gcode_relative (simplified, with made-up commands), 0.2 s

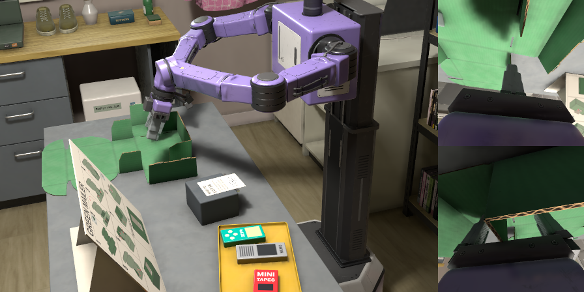R 582 -117 19, 42 -1 -91, 1 100 0, 94. L 612 113 117, 34 0 -94, 0 100 0, 0. Base. Camera 807 1725 923, -21 -86 -47, -96 27 -5

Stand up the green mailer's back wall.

T1 G91 G1 X0.0 Y0.0 Z0.0 A0.0 B0.0 C0.0 S94.0
T2 G91 G1 X39.6 Y0.5 Z-4.7 A-0.1 B-2.1 C0.0 S0.0
